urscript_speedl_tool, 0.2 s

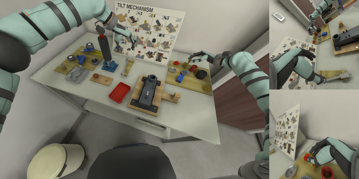R 362 367 456, -84 53 6, 7 0 100, 9, tips 13 28 104, 20 50 105, 5 49 106. L -40 281 425, -1 100 0, -96 -1 -28, 65, tips 13 -1 105, 20 -78 106, 5 -78 105. Base. Head -6 42. Camera 441, 2 85 53, 100 -3 0

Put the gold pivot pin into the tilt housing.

speedl(in_tool([0.004, -0.002, -0.002, 0.00, 0.00, 0.00]), a=5) # right
rq_move(255) # right
set_thumb([-0.004, -0.014, 0.005]) # right
set_index([0.000, 0.000, 0.000]) # right
set_middle([0.000, 0.000, 0.000]) # right
speedl(in_tool([0.000, 0.000, 0.000, 0.00, 0.00, 0.00]), a=5) # left
rq_move(49) # left
set_thumb([0.000, 0.000, 0.000]) # left
set_index([0.000, 0.000, 0.000]) # left
set_middle([0.000, 0.000, 0.000]) # left
set_base([0.000, 0.000, 0.00])
set_head([0.00, 0.00])
